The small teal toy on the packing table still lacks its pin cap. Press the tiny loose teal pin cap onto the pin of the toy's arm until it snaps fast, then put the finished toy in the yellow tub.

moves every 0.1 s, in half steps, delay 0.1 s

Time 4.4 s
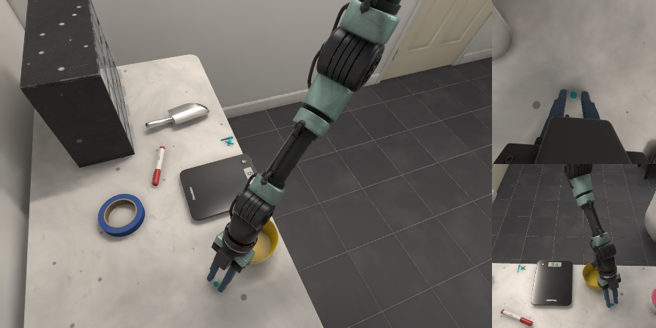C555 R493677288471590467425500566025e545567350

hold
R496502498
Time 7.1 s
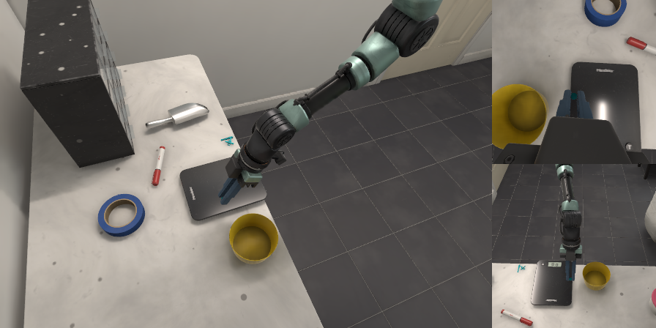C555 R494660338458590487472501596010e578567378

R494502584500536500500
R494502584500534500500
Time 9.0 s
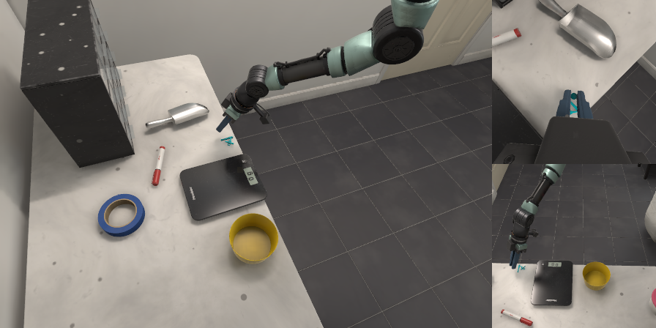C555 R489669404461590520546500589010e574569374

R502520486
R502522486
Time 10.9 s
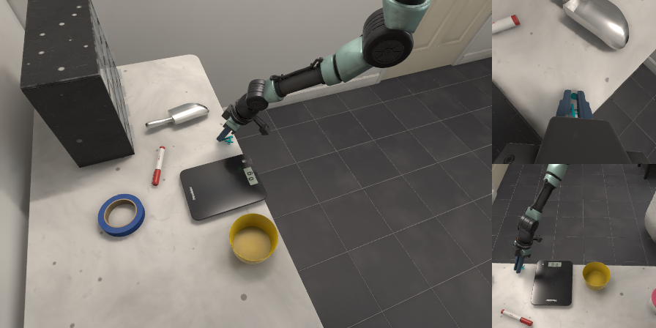C555 R490677400461590520546500589010e569569372

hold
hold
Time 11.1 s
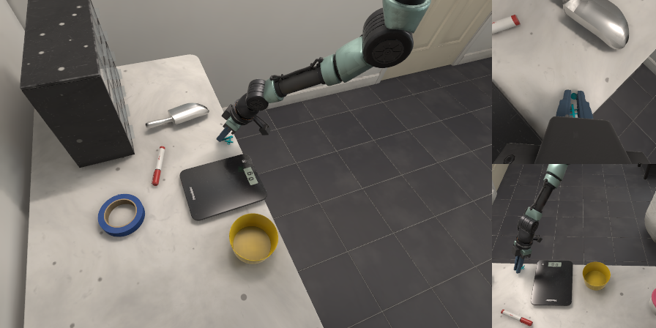C555 R490677400461590520546501589010e569569372

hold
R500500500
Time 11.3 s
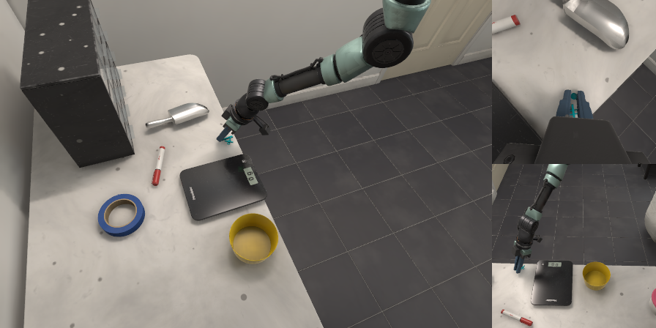C555 R490677400461590520546501589010e569569372

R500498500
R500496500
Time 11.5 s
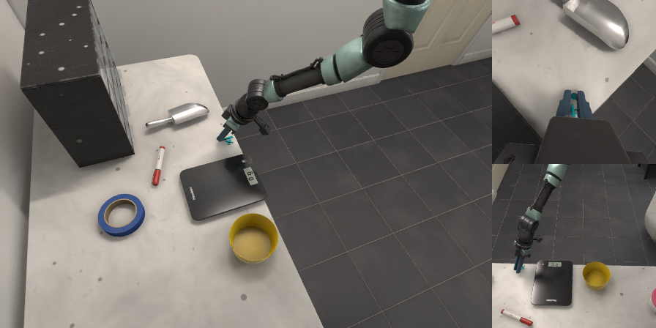C555 R490677400461590520546500589010e569569372

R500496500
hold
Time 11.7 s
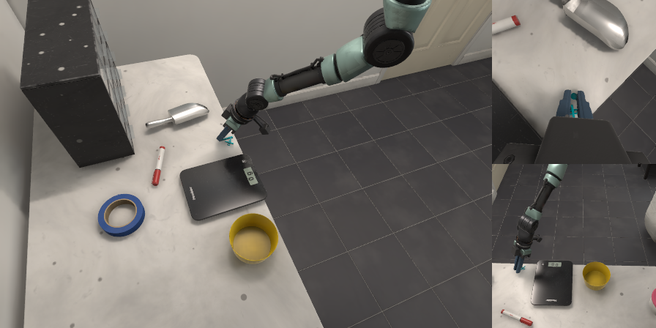C555 R490677400461590520546500589010e569569372

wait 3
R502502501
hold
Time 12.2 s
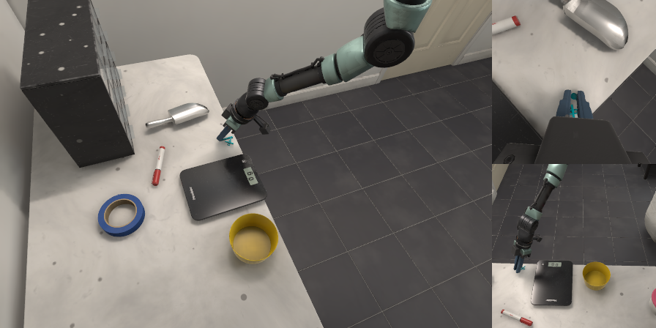C555 R490677400461590520546500589010e569569372

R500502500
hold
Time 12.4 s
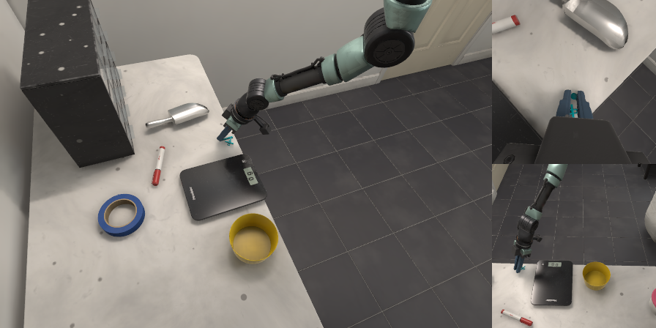C555 R490677401461590520546500589010e569569372

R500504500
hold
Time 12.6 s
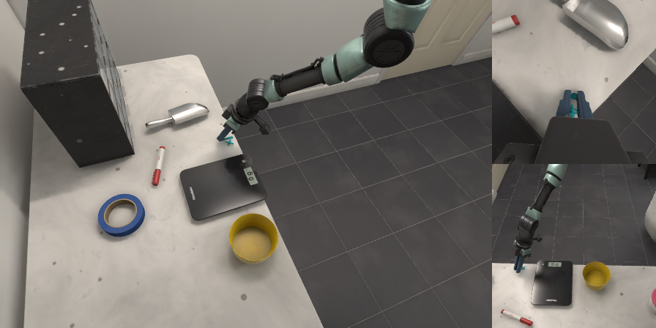C555 R490677401461590520546500589010e569569372

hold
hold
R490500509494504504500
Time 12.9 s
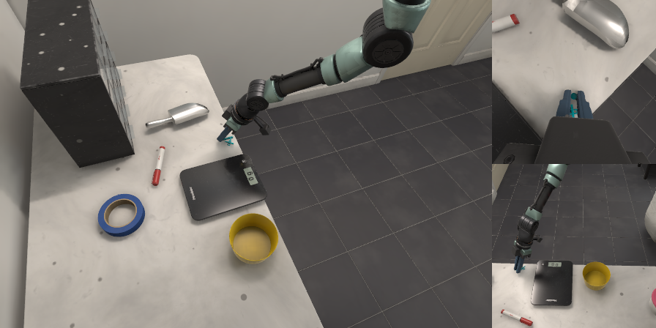C555 R490677401461590520546500589010e569569372

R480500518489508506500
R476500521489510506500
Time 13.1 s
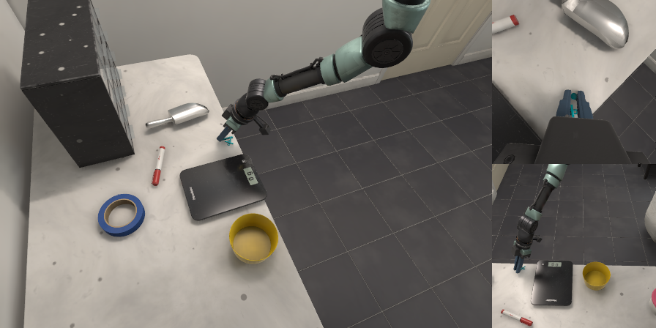C555 R489677401460590519547503588010e568570372

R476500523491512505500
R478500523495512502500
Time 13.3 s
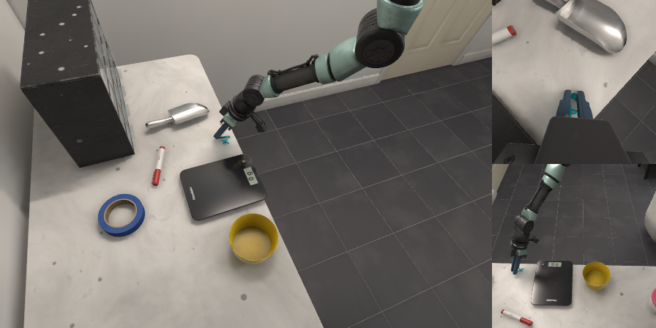C555 R486677403458589516550508586010e565570372

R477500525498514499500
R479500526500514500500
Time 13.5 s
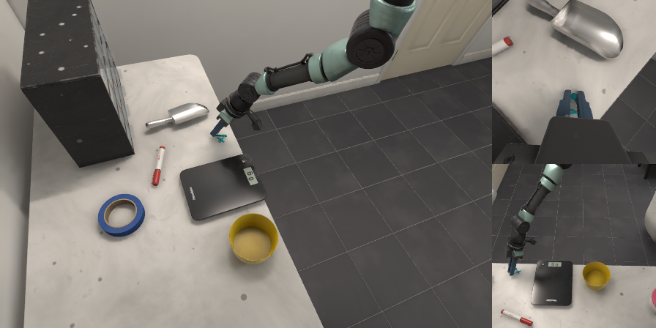C555 R484677406458589516554510583010e561570371

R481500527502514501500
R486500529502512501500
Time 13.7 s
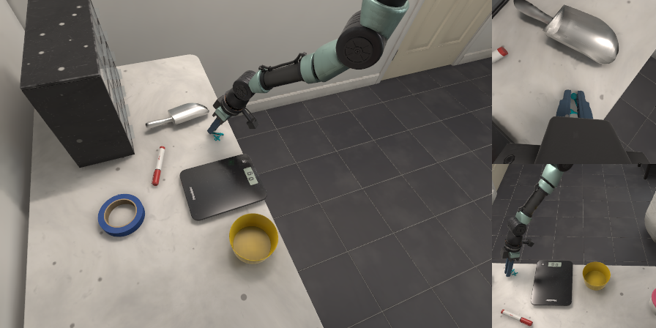C555 R481677409459589518559511580010e556570370

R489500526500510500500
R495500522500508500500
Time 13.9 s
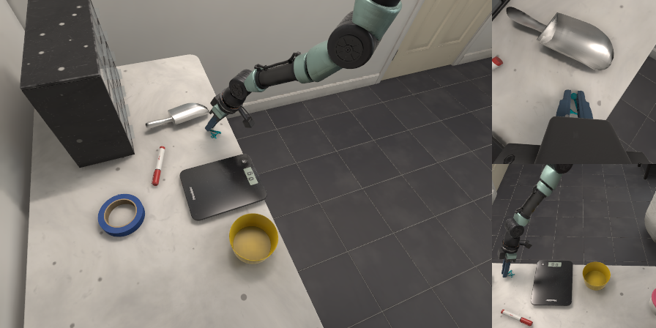C555 R480677412460589520562510578010e553569370

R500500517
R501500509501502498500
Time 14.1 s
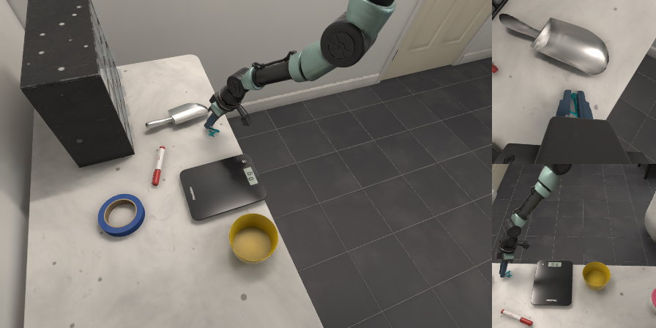C555 R479677414460589522565511576010e550569370

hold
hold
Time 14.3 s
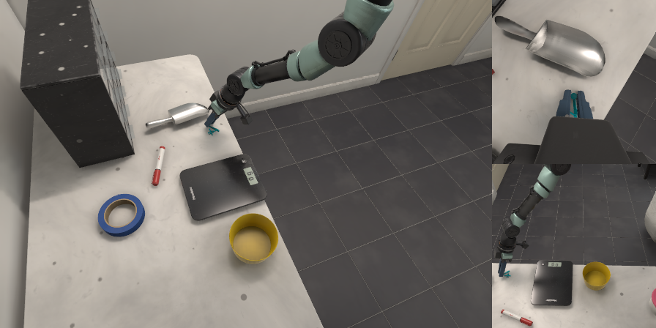C555 R479677415461589522565510575010e549569370

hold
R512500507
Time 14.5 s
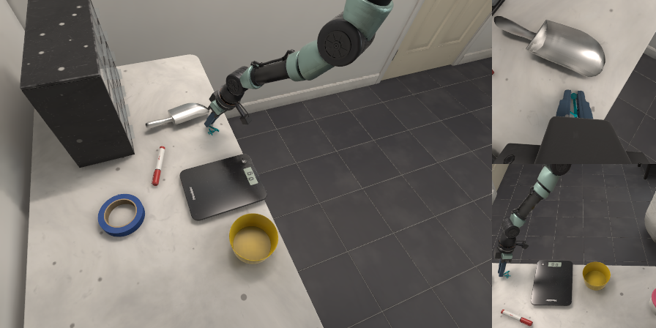C555 R479677415461589522565510575010e549569370

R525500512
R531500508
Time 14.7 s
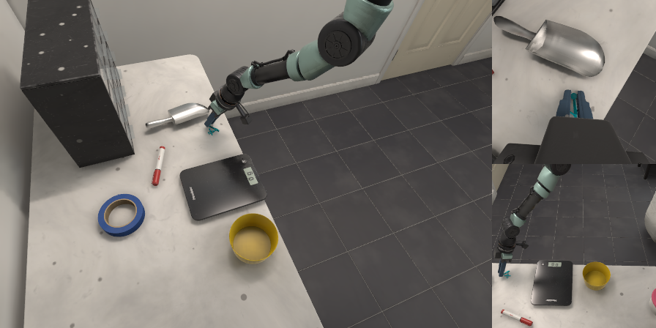C555 R480677416461589522565510575010e550569370

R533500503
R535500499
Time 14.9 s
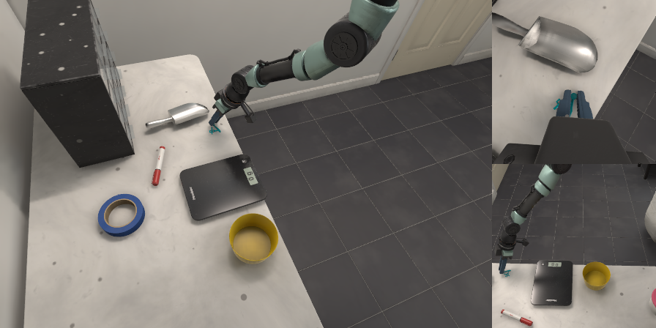C555 R483677417461590522565510575010e553569371

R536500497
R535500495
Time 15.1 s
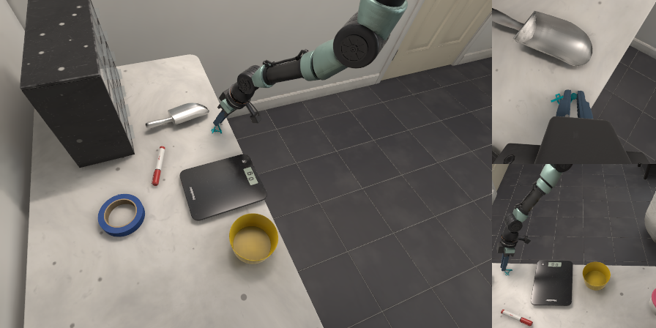C555 R487677417461589522565510575010e558570371

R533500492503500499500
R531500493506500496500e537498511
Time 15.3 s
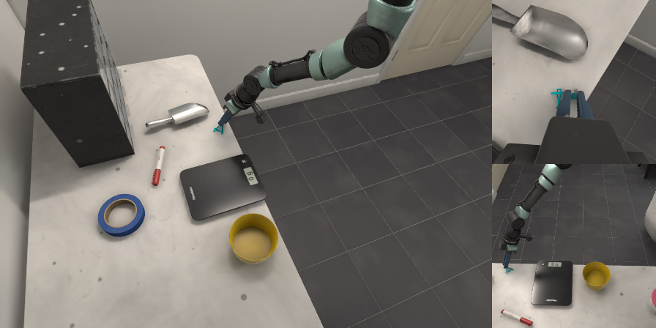C555 R491677417461589522565510575010e563570372

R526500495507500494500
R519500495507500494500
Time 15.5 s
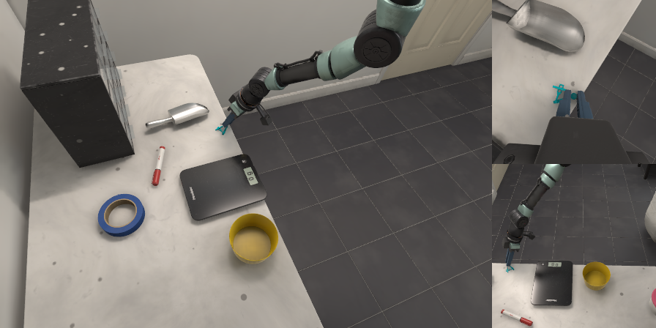C555 R495677416463589524566507575010e567570373

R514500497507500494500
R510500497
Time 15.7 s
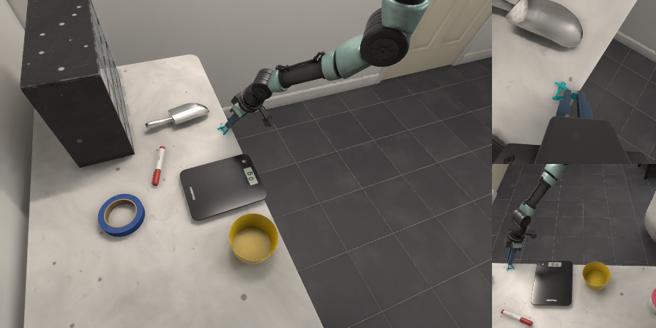C555 R497677415464590527566504575010e569569373

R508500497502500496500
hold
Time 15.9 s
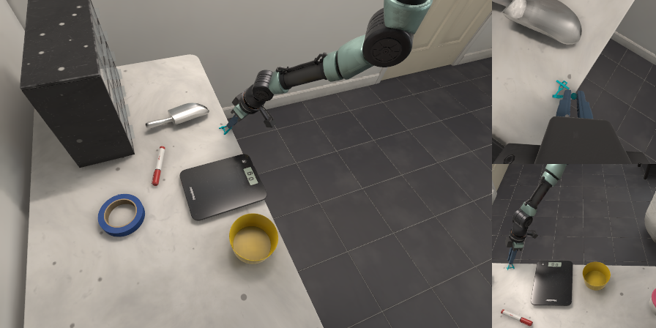C555 R498677415466590528566501575010e570569373

hold
hold
